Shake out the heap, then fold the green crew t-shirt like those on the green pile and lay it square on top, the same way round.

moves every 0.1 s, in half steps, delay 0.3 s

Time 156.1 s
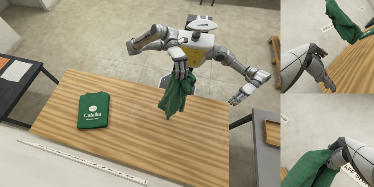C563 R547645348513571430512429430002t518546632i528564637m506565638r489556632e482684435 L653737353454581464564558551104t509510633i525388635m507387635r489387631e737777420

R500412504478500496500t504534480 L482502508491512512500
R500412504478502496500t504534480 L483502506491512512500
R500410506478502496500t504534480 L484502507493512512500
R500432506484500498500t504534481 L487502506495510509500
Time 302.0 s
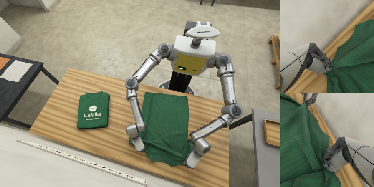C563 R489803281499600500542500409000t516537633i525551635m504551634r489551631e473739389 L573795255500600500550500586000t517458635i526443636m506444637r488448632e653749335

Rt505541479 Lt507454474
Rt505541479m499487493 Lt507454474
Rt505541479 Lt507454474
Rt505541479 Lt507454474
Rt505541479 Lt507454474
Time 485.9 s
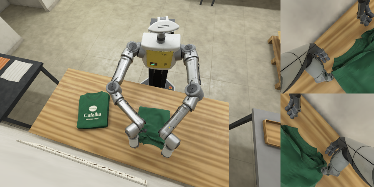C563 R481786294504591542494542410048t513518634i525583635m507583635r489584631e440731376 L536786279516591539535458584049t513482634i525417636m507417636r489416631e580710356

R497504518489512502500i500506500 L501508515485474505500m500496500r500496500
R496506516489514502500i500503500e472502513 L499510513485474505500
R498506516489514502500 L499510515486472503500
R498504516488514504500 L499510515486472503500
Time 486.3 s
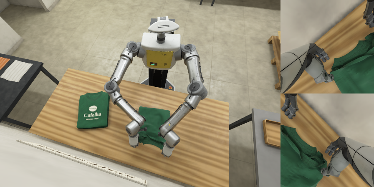C563 R481786296505593536487536408061t512512634i525590636m507590636r488590631e434732379 L535788281510594534524465591057t513486634i525412636m507412636r489412631e586701356

R498508516489512502500 L499512513486476503500
R498524512491508501500 L500524511489484502500e504502500
R500542506493502502500 L500538506491494501500
R501554503495500502500 L501548503493498502500
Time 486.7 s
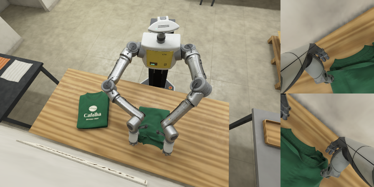C563 R480788299506596527477528407065t512510634i525591636m507591636r488592631e428733382 L535790283502597525506475597059t512487634i525412636m507411636r489411631e587695358

R501552503 L501544503493500502500e505530493
R499538502497500501500 L500534504e511532494
R499526502 L501522503e511530494
R501518503 L502516501498500499500
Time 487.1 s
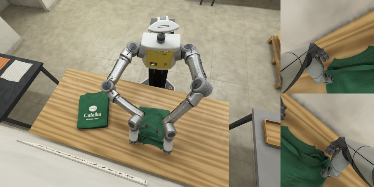C563 R480796300505597523475523406065t512510634i525591636m507591636r488592631e427739383 L535797283500598519502481598059t512487634i525412636m507411636r489411631e588699357

R501516503 L501514503
R501510503
R499508502i500501500
L499506502
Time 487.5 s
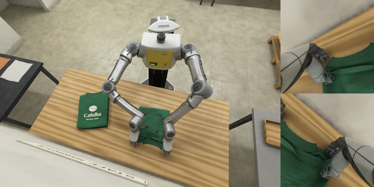C563 R480801300505597522475522406065t512510634i525591635m507591636r488592631e428741384 L535802283501599517502483599059t512487634i525412635m507411635r489411631e589703356

Rm500501500
Ri500502500 Li500499500
Rm500502499
Ri500503500 Lm500499500
Rt500501500
Ri501503500
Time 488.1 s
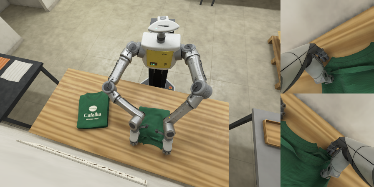C563 R480802299505598521475521406065t512510634i525590635m507591635r488592631e428742384 L535802283500599516502484599059t512487634i525412635m507412635r489411631e589703356

Li501498500
Ri501504501m500499501
Rt500502500
hold
Ri501505500
Lm500499500
Rt500501499
hold
Ri500506499 Li500498501
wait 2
Rt500500501 L501506503
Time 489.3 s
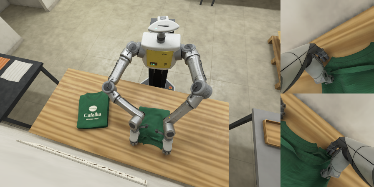C563 R480801300505598521475521406064t512511633i525590636m507591636r488592631e428742384 L535802283500599516502484599060t512487634i525412635m506411635r489411631e589703356

Lm500501500
Rt500500501 Li501497500
Rm500501500
Ri500502501m500499500r500499500 Lt500499500i500499499r500501500
R500508504500500500500t501504500i500496501m500496500r500496500 L500506504500500500500t501496500i500504500m500504500r500504500
R502508507i500494500m500495500r500495500 Lt501495500i500505500m500505500r500505500
R501508509500500500500i500496500m500495500r500495500 L502504507t501495500m500505500r500505500
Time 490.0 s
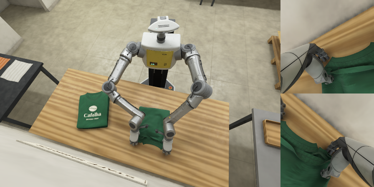C563 R480802300505598521475521406065t512510634i525592635m507591635r488592631e428742384 L535802283500599516502484599059t512487634i525412636m506411635r489411631e589703356

Rt501504500i500495500m500495500r500495500 Lt501496500i500505500m500505500r500505500
R502506507t501504500i500495500m500495500r500495500 L502504507504500500500t501496500i500505500m500505500r500505500
R502506507504500500500t501504500m500495500r500495500 L500504506506500500500t501496500i500505500m500505500r500505500
R502506507507500498500t501504500i500495500m500495500r500495500 L500504506506500500500t501496500i500506500m500505500r500505500
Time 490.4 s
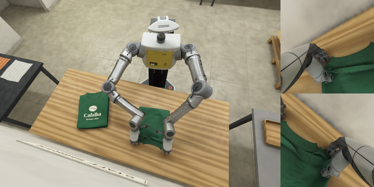C563 R480802300505598519475520405057t512513634i525588635m506585635r489586631e427742384 L535802284500599516502484599049t513482634i525416636m506417635r489417631e590702356

R502506507507500498500t501504500i500495500m500495500r500495500 L500504506506500500500t501496500i500506500m500505500r500505500
R502506507507500498500t501505500i500495500m500495500r500495500 L500504504507500498500t501496500i500506500m500505500r500504500
R502506507510500497500t501505500i500495500m500495500r500495500 L500504504t501496500i500506500m500505500r500504500
R500506504511500498500t501505500i500496500m500495500r500495500 L500504504506500500500t501496500i500506500m500505500r500504500
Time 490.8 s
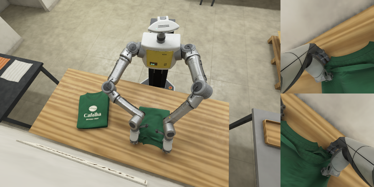C563 R480802301506597522475523406047t513517634i525583635m506579635r489579631e427742384 L535802285500598519502481598039t514478634i525423636m506424635r489424631e589703356

R502506505511500498500t501505500i500496500m500495500r500495500 L502504505509500499500t501496500i500505500m500505500r500504500
R502506505511500498500t501505500i500496500m500495500r500495500 L502504505511500500500t501495500i500506500m500505500r500504500
R502506507511500498500t501505500i500496501m500495500r500495500 L500502504511500500500t501495500i500505500m500505500r500504500
R500506506511500498500t501505500i500497501m500495500r500495500 L501502503511500500500t501495500i500505500m500505500r500504500
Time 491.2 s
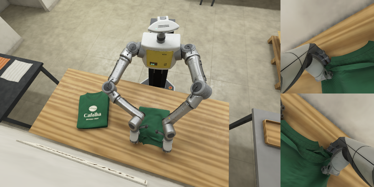C563 R480802302507596528475529408037t514522634i525577635m506573635r489573631e429741383 L535803285500597524502476597028t514475634i525430635m506430635r489429631e589704356

R500506504514500497500t501506500i500497501m500495500r500495500 L501502503513500499500t501495500i500505500m500505500r500504500
R502508505517500496500t501506500i500495500m500494500r500495500 L499502502515500499500t501495500i500506500m500505500r500504500
R502508507517500496500t501506500i500495500m500494500r500495500 L499504502518500498500t501494500i500506500m500505500r500504500
R500508506517500496500t501506500i500496500m500494500r500495500 L499502502518502498500t501494500i500506500m500506500r500504500
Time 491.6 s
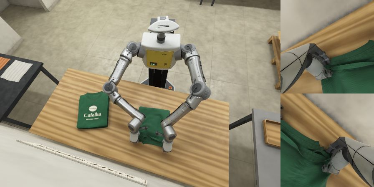C563 R480802302509593535476536410026t515527634i525571635m506567636r489567631e431740382 L535803286500595532501468595018t515470634i525436636m506436636r489434631e588707356

R500506504517500496500t501506500i500496501m500494500r500495500 L500502504517502500500t501493500i500507500m500506500r500505500
R502504505519500496500t501507500i501497501m500494500r500495500 L500502504513500501500t501492499i500507499m500507499r500505500
R502504505517500496500t501507499i501497500m500494499r500495500 L500502504511500500500t501496499i499507498m500507499r500505500
R502504505512500496500t501508499i501495500m500493499r500495500 L500502504507500498500t501491498i499505498m500504498r500505500
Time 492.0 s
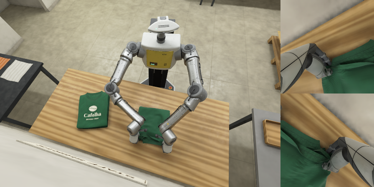C563 R481803303512588545477547415012t516533635i524563635m506560636r489560631e435740380 L535803287501590543502457590010t515467635i526442636m507441637r489439631e584712355

R500504506507500498500t501508499i500495500r500494500 Lt503474492i496512495m499508496r500507500
R502502507504500500500t501503499i500495500 Lt505459483i494520491m499511493
Ri499494500 Lt507452476i493525488m499514492
Ri500494499 Lt507453475i494525487
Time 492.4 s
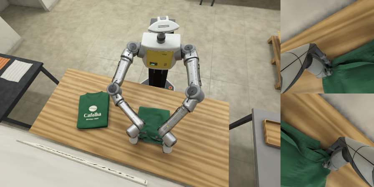C563 R481803304514583553478555419005t516536635i525558636m507555637r489554632e439740378 L535803287501587548502452587006t516467635i525446636m507443636r489445632e582715355

Rt501508499i499496499 Lt507452475i493524487m497516492
Rt503525492i497490495m499492496 Lt507451475i493524487
Rt505540483i495482491m499488493 Lt507452475
Rt507547475i494476487m498484491 Lt507451475
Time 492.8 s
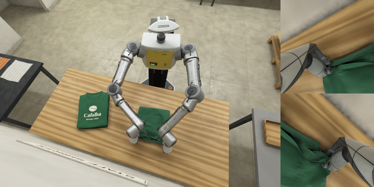C563 R481803304514583554478556420004t516534635i526555636m507554637r489552632e439740378 L535803287501588548502452588004t516465635i525447635m510443636r489447632e582715355

Rt506545476 Lt507451475
Rt506545476 Lt507451475
Rt506545476 Lt507451475m495517491
R500490504497498501500t506545476 L502490505497502501500t507451475
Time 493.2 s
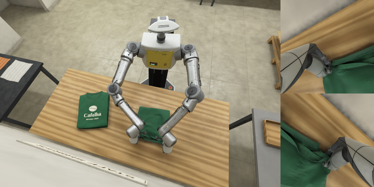C563 R481803304514583554478556420001t516537635i525554635m509555637r489552632e439740378 L535803287501588548502452588004t516465635i525447635m510443637r489447632e582715355

R501472509493498502500t506545476i494476488e477482504 L503474510493504502500t507451475e517462500
R502460511489498502500t506545476 L506460513491504501500t507451475m495517491
R503456514486498503500t506545476 L504456517491504501500t507452475
R504456512488498504500t506546476 L505456515493504502500t507452475
R504458512489498502500t507546476 L506458513493504502500t507452475
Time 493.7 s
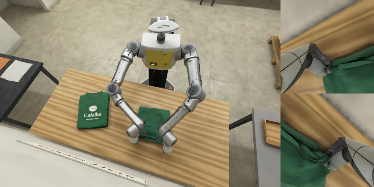C563 R481800305513585551479553418001t516538635i525554635m508555637r489552632e435737379 L535800288502589546503454589003t516464635i525447635m510443637r489447632e585708355

R502458511489498502500t507546476 L506458513491506501500t507452475
R502460511490496503500t507546475i494476487 L503460514492506499500t507452475
R501470509493498502500t507546475 L503470510496504500500t507452475
R502486505t507546475 L502486505t507452475
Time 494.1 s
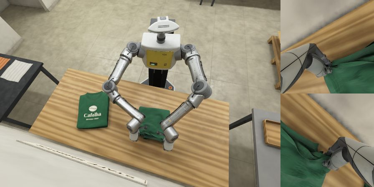C563 R482791307511590543479545413001t516538635i525554636m508555637r489552632e429733381 L536791290502592540506460591003t516464635i525447635m509443637r489448632e591699357

R501498503500500500500t507546475 Lt507452475
Rt507546475 Lt507452475
Rt507546475 Lt507452475
Rt507546475 Lt507452475
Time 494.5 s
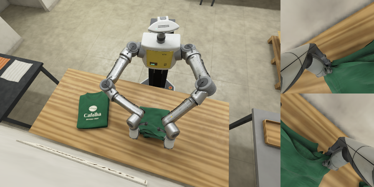C563 R482786308509591539479541411001t516538635i525554635m508555637r489552632e427731382 L537786291503593537509463592003t516464635i525447635m509443637r489448632e593695358

Rt507546475 Lt507452475
Rt507546475 Lt507452475
Rt507546475 Lt507452475
Rt507546475 Lt507452475
Rt507546475 Lt507452475
R501484509496500500500t507546475 L502484511496502500500t507452475e504478506
R502462518490500503500t507546475 L505462526491504501500t507452475
R503444527486500503500t507546475 L507442537489504502500t507452475
R504440529486502503500t507546475 L508440541489506502500t507452475
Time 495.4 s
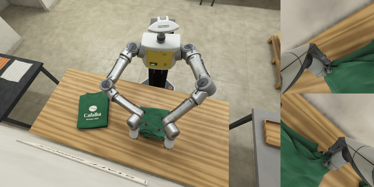C563 R482786308509591540479541411001t516538635i525554635m508555637r489552632e427731382 L537786291503593537509463592003t516464635i525447635m509443637r489448632e594694358

R504442529486502503500t507546475e473468515 L508442540489506500500t507452475
R503442527486500503500t507546475 L507444537489506500500t507452475
R503442527488500504500t507546475 L506442539489506502500t507452475e529448530
R503442527488500504500t507546475 L506442539489506502500t507452475
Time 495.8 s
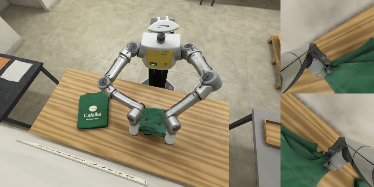C563 R482775312507595531478531408001t516538635i525554636m508555637r489552632e421726385 L538775298503596529512471595003t516464635i525447635m509443637r489448632e601681364

R503446531486500503500t506546475 L506446539489504502500t507452475
R503454536487498501500t506546475 L508454541489502502500t507452475
R505458538487496501500t506546475 L505458543487502501500t507452475
R505458538488496504500t506546475 L505458543486502503500t507452475i492526486
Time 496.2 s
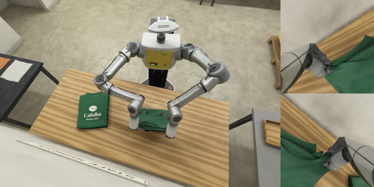C563 R483763317505598521477521405001t516538635i525554636m508555637r489552632e416720388 L539763305504598520516479596003t516464635i525446636m509443637r489448632e608671370

R506456539488496504500t506546475 L505458543486500503500t507453475
R506458539486496503500t506546475 L507458543488500504500t507453475e529472530
R506458539486496503500t506546475 L507458543489500502500t507452475e526472532
R504458540488494504500t506546475 L507460543487502501500t507452475e527476530
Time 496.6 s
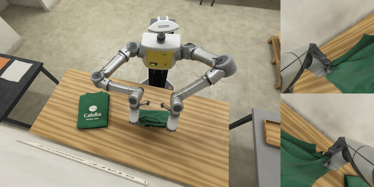C563 R483754324502599511479511403000t516538635i525554636m508555637r489552632e412716392 L540754313502599510518490598003t516463635i526446636m509442638r489448632e615664377

R506456539486494503500t506546475 L506458545486502503500t507452475m496519490
R506454541486494503500t506546476 L506454545486500503500t507452475
R505452543484496502500t506546476 L507454548486500503500t507453475
R505452543485494501500t506546476 L506452547484502502500t507453475
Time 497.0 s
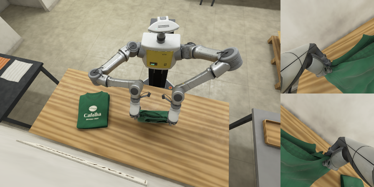C563 R484745332500600501482501402000t516538635i525554636m508555637r489552632e409712395 L541745321500600500518500598003t516463635i526446636m509442638r489448632e622659383

R508452541487494501500t506545476e487470517 L506452547484502502500t507453475
R508452541486494503500t506545476 L506452545484500502500t507453475
R504448534486496503500t506545476 L506450539487500501500t507453475e519480535
R502442522487496501500t506545476 L503444525489500502500t507453475e514478535
